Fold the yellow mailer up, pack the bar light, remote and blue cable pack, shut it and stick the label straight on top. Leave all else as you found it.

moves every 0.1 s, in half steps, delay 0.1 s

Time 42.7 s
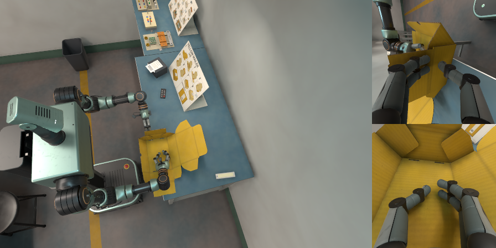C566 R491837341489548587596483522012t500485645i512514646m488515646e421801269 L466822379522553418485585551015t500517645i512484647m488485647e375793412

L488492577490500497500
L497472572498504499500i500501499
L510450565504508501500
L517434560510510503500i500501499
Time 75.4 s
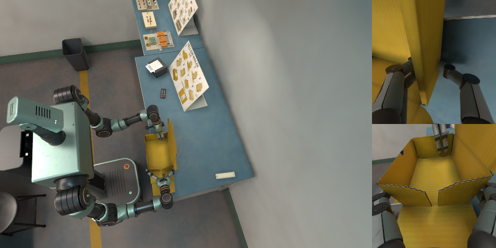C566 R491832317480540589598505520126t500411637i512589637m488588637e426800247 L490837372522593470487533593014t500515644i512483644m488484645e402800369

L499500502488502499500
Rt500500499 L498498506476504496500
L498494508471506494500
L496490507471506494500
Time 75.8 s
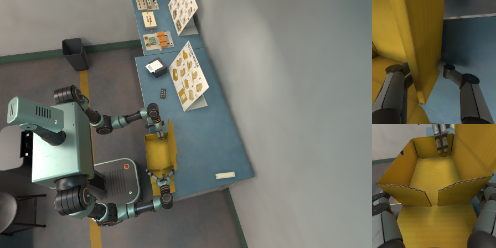C566 R491832317480540589598505520126t500410636i512589637m488588637e426800247 L490836372523588458490545589013t500514644i512483645m488483645e401800377

Rm500502499 L497488505469506494500
Rt500503502i500496502m500499501 L497490503471504494500
Rt500507504i500493503m500496502 L497494503480502497500i500514495m500517493
Rt500510506i500491504m500492504 L498498501494502498500t500482492i500515495m500517493
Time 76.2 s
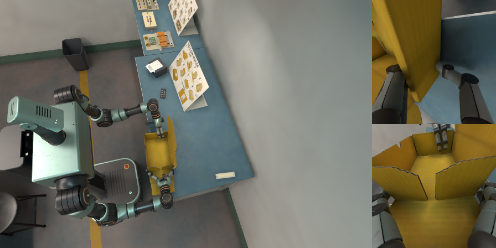C566 R491832317480541589598505520126t500412637i512585639m488588637e426800247 L489835373524578442494561579011t500512643i512483645m488484645e399800386

Rt500508504i500494503m500494503 L499500498510500501500
Rt500506503i500496502m500497502 L500502494524496504500
Rt500505503i500497502m500499501 L498504491529494506500
Rt500503502i500497502 L498504491531494506500
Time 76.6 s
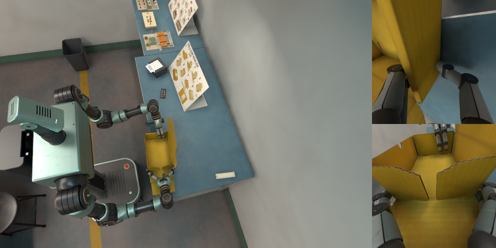C566 R491832317480541589598505520126t500414638i512584640m488586639e426800247 L490836373523585454491549586010t500513644i512485645m488485645e400800380

Ri500498502m500499501 L500506494529496506500t500479490i500514495m500516494
Rt500502501i500498501 L499506496526496505500
Rt500501501i500499501m500501500 L499504498516496502500t500478489
Rt500500501i500499500
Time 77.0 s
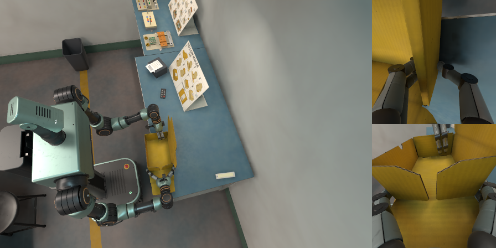C566 R491832317480541589598504520126t500413637i512584640m488587638e426800247 L490837372522593469487534593009t500513645i512486644m488487644e402800370

Rt500499500m500501500
Ri500501500
hold
Rt500502501i500499501m500498501
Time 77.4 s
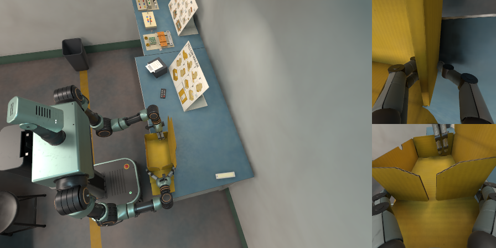C566 R491832317480540589598505520126t500411637i512586639m488588638e426800247 L490837372522593470487534593009t500513645i512486645m488487644e402800369

Ri500497502 L498502499498500499500
L498500501488502499500
L497498503478504496500
L497494505472506495500
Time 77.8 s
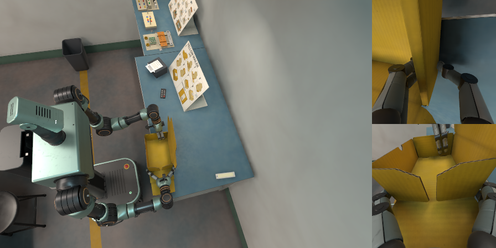C566 R491832317480540589598505520126t500411637i512586640m488587639e426800247 L490837372522590463488541591006t500511645i512488644m488488644e401800374

Ri500498501 L497490505471506494500t500478488
L497488505469506494500
L497490505471504494500t500481490i500512495m500515494
L497492503480502497500
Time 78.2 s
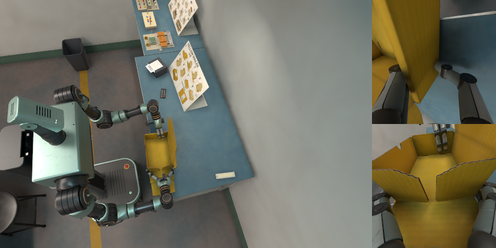C566 R491832317480540589598505520126t500411637i512585640m488587639e426800247 L489835373524580445493558581006t500509644i512486645m488487645e399800385

L498496499492502498500
Ri500499500 L499498496508500500500
L500502494520498503500
L498504491526496505500
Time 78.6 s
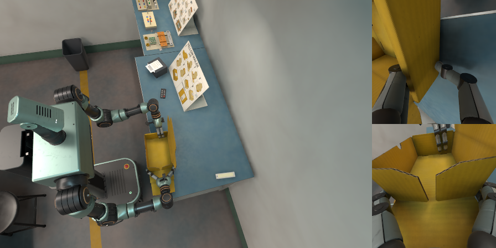C566 R491832317480541589598505520126t500411637i512585640m488587639e426800247 L490835373524583449492554584005t500509644i512487645m488487646e400800382

L498506493529494506500
L498506493528494505500
L499506496526496505500
L499504498515496504500
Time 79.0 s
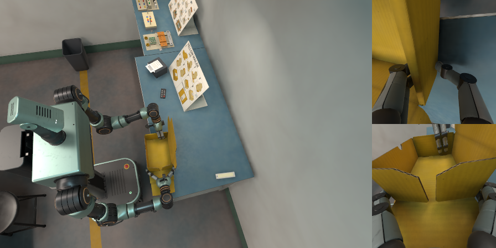C566 R491832317480541589598505520126t500411637i512585639m488587639e426800247 L490837372522592467488536592004t500510644i512488644m488488645e402800371

L498500499508498502500
hold
hold
Rt500501501 Lt500485493i500509497m500511496
Ri500500501 L498498499501500498500t500495498i500503499m500504499
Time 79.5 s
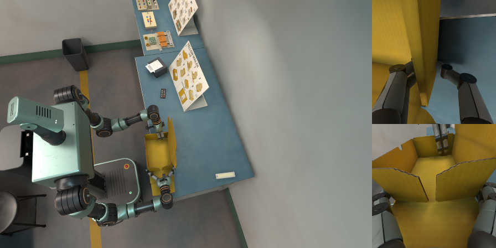C566 R491832317480540589598505520126t500411637i512585639m488587639e426800247 L490837372522593470487533593004t500510644i512488644m488488645e402800369

Rt500499499i500501499m500501499 L496478499499500496500t500501500i500499500m500499500
Rt500498498i500502498m500503498 L496456499498500493500t500502500i500498500m500498500
Rt500497497i500503497m500504497 L498442499498500493500t500502499i500497500m500497500
Rt500496497i500505497m500505497 L498438501498500493500t500503499i500496500m500496500
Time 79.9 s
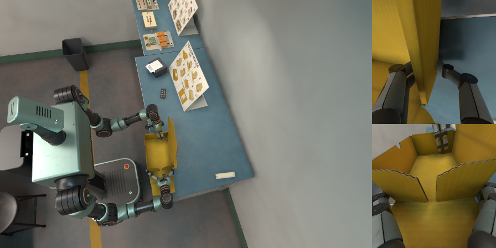C566 R491832317480540589598505520126t500409635i512587638m488588637e426800247 L490831372525592469488534593010t500513645i512486645m488486645e402800369

Rt500494495i500508495m500507496 L498440501498500493500t500509500i500492501m500492500
Ri500507495 L496446501497500495500t500504501i500500502m500500501
Rt500498498i500504497 L488464507495500503500t500503501i500501501
Ri500502499m500501499 L476482514493502511500t500502501i500503501m500503501
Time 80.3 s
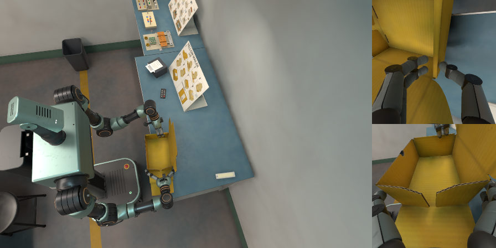C566 R491832317480540589598505520126t500403630i512594634m488595634e426800247 L489820372528590468489536593020t500519645i512482646m488482646e403799371

L471494517492502514500t500500501i500500501m500499500
L471496517492502514500t500492498i500505499m500504499
L481498509t500497500i500502500m500502500
L491498504t500496499i500504499m500504500
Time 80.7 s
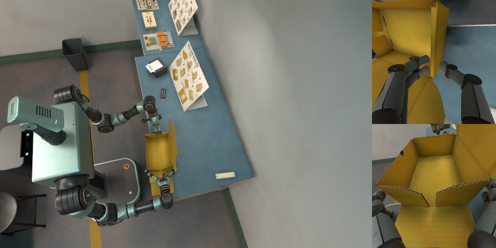C566 R491832317480541589598505520126t500403630i512596633m488596633e426800247 L484819375519591463487540591014t500516645i512485646m488485646e403799378

Lt500491496i500508497m500508497
Lt500498500i500502500m500501500
Lt500503502i500497501m500498501
L503504503501504502500m500496502
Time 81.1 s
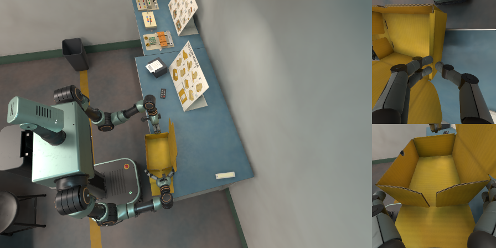C566 R491832317480540589598505520126t500403630i512596633m488596633e426800247 L483819375519591463487540591005t500511644i512490645m488489645e403799378

L508508502501508502500
L508512502501508504500
L504514501503504505500m500499500
L500516500
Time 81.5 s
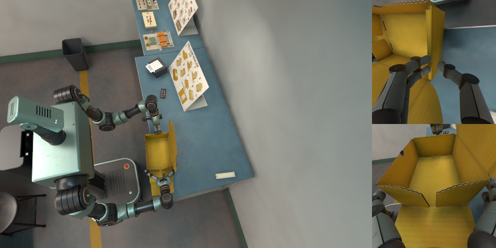C566 R491832317480541589598505520126t500403630i512596633m488596633e426800247 L485821376515592463489539591012t500516646i512486646m488486647e406798378

L498518499
L498518501501498498500
L498514501499498498500i500501502
L496498501499500496500
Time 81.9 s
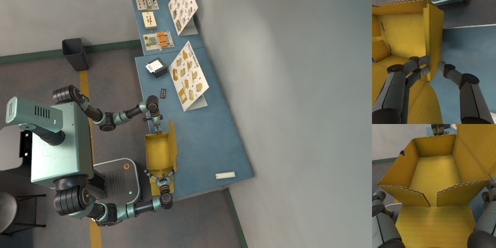C566 R491832317480540589598505520126t500403630i512596633m488596633e426800247 L485821376515591463490539591014t500516646i512484645m488486647e405799379

L496482499500500494500
L496480499i500502502
L496486499i500501500
Li500500499
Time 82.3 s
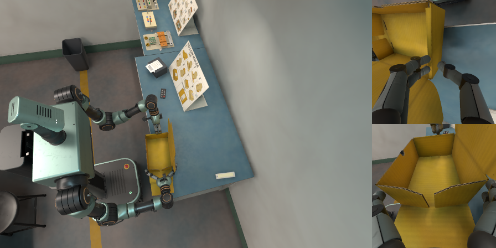C566 R491832317480541589598505520126t500403630i512596633m488596633e426800247 L485819376518591462491540591013t500516646i512486648m488486647e404799379

hold
hold
hold
L500498500
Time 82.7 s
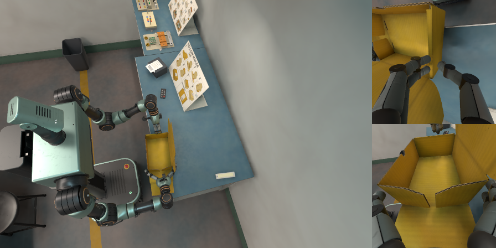C566 R491832317480541589598505520126t500403630i512596633m488596633e426800247 L485819376518591462491540591013t500516646i512486647m488486647e404799379

hold
hold
L499498502
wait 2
Rt500499499i500502499m500502499
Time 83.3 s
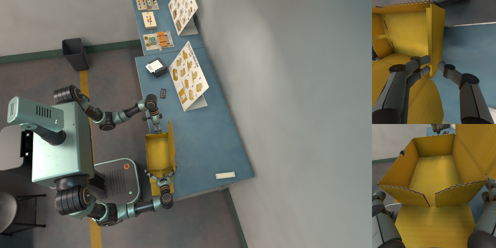C566 R491832317480541589598505520126t500403630i512597632m488597632e426800247 L485819376518591462491540591013t500516646i512485646m488486647e405799380

hold
R499498487t500495495i500506496m500506496 L499486479495500497500
R503498466 L504464445484504490500
R504494445 L506460438483504487500
R499488434501504498500 L504476462489502493500
R491476427499510496500
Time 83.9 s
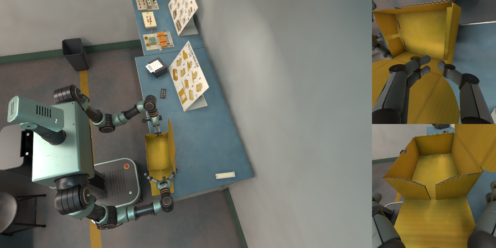C566 R492832310480541589598505520126t500399626i512602629m488602629e426798238 L486813367523586454495548588013t500516646i512485646m488486647e405799374

R479462422497518495500
R472452420495520495500
R466448416496522493500
R475458437500518494500
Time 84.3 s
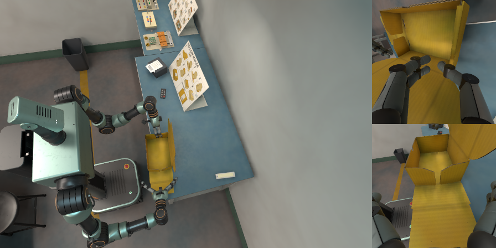C566 R488824293493544590600501508126t500399626i512602629m488602629e416787212 L486813366522585453495549587013t500516646i512485646m488486647e405799374

R487478470
R498492493
hold
hold
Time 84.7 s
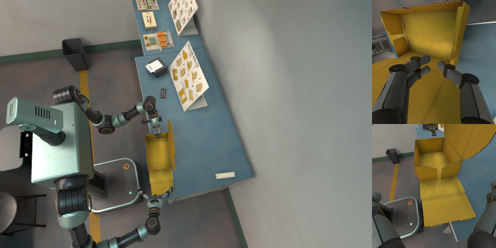C566 R486820287499544590600499501126t500399626i512602629m488602629e414781205 L487813366522586453495549587013t500516646i512485646m488486647e405799374

hold
hold
R494498500 L494498498
R496498501
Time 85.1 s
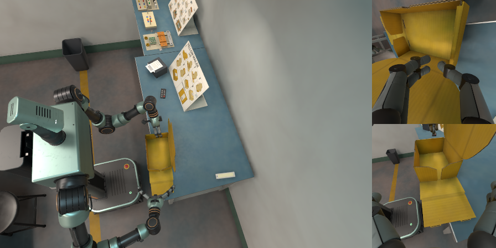C566 R486820287499544590600499502126t500399626i512602629m488602629e414781205 L486813366523586453495549587013t500516646i512485646m488486647e405799374

hold
L498498501
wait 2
Rt500503503i500496503m500497503
Rt500511510i500488509m500488509
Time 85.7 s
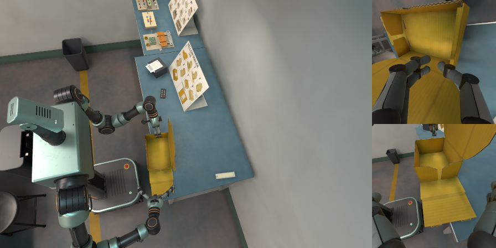C566 R486820287499544590600499502126t500399626i512601629m488602629e414781205 L486813366522586453495549587013t500516646i512485646m488486647e405799374

Rt500520517i500478515m500478515
Rt500522516i500477514m500476514
Rt500516510i500483509
hold
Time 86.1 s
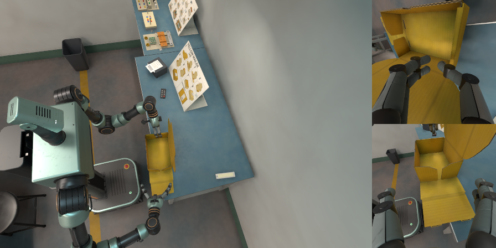C566 R486820287499544590600499502126t500421644i512578645m488577645e414781205 L486813366522586453495549587013t500516646i512485646m488486647e405799374

Ri500496502
hold
R496500499t500505501i500494501m500494501 L498498499500498500500t500501500i500499500m500499500
R496510493499496489500t500512500i500487500m500486500 L497498497494488507500
R494520484500492477500t500511500i500488500m500487500 L498498493490476516500
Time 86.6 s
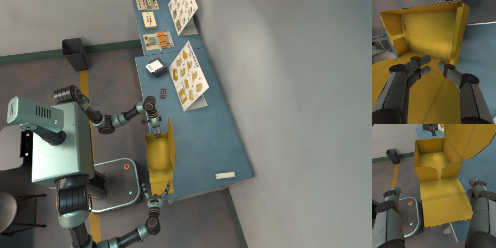C566 R486821287499544590600499502126t500428646i512570647m488571647e414781204 L486813366523586453494549587014t500516646i512485646m488485647e405799374

R493524481501492471500t500509499i500490499m500489499 L498498493486470521500
R493526480502492469500t500507500i500489500m500488500 L498496491484470521500
R494524482502492469500t500506500i500488500m500487500 L496498493485470519500
R494522482501490471500t500506500i500488500m500487500 L496498493485470519500
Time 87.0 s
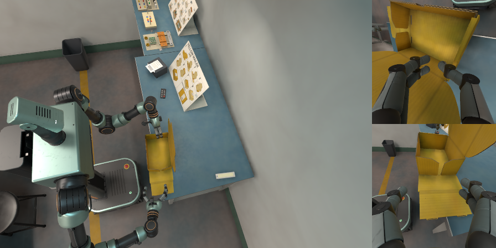C566 R485826283502543590597478508097t500440646i512555647m488554646e411780203 L486812364521584449469555578015t500517646i512485647m488485647e405799374

R494522482501490471500t500507500i500488500m500488500 L498498493486470521500
R494522482501490471500t500508499i500488500m500488500 L498498493486472523500
R496520482501492471500t500509499i500488500m500488500 L498496491486472523500
R496518482501492471500t500509500i500488500m500488500 L498498493486472523500
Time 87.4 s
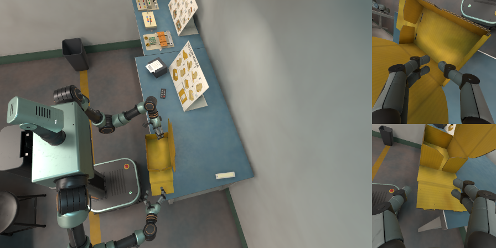C566 R484831279505541591590459514073t500449645i512540647m488539646e410780203 L486812362519581445446555563015t500517646i512485647m488485647e406799375

R498518483500492469500t500510500i500488500m500488500 L498496493486472523500
R498518485500490469500t500510500i500488500m500488500 L498498493486472523500
R498516485501490471500t500512500i500488500m500489500 L498498491487474524500
R498514485501492471500t500512500i500495500m500495500 L498498493487474525500
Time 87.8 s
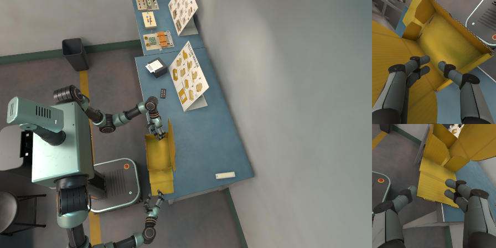C566 R485835275507539592578441519047t500461645i512526647m488525646e409780204 L486812361517579441426550545015t500517646i512485647m488485647e406798376

R498514483501492471500t500504500i500495500m500496500 L498496493487474525500
R498514485501492471500t500505499i500494499m500495499 L498498493487474525500
R498512485502490469500t500513496i500487496m500487496 L498500493487474525500
R497510487502490469500t500522493i500482494m500482494 L498500493487474524500
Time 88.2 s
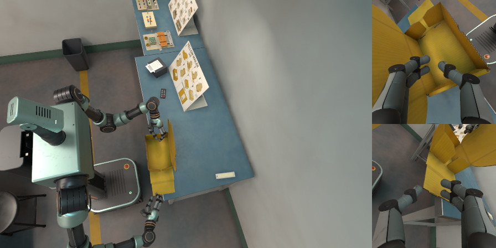C566 R485838272510536593563426522031t500470645i512518646m488518646e409781205 L486812359514576437411537526015t500517646i512485647m488485647e407798376

R498510485501490471500t500502501i500503501m500503501 L498500493487472524500
R498510485501492471500t500498503 L498502493487472524500
R496510484500492471500t500496504 L497502495487472524500
R495508486501492471500 L497502495488472522500
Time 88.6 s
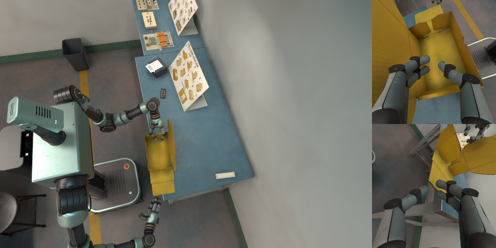C566 R484840269511532594545414524020t500479644i512516646m488516646e410782206 L486812357514573433403523505015t500517646i512485647m488485647e406799377

R495508486502490469500m500502501 L498506493488472522500
R497506489502490469500 L501512488491478518500
R497506489501492471500 L508534479497486512500
R497508489501492471500 L512556472501494504500
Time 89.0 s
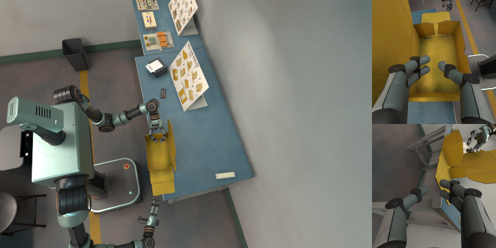C566 R484842266511529595524406526022t500480645i512518646m488519647e410783207 L486815355516570430401508486015t500517646i512485647m488485647e404799375

R498508491501492471500 L514570471
R498510493501490473500 L515576473
R499526498499494481500 L510566484501500496500
R499542504 L503550495
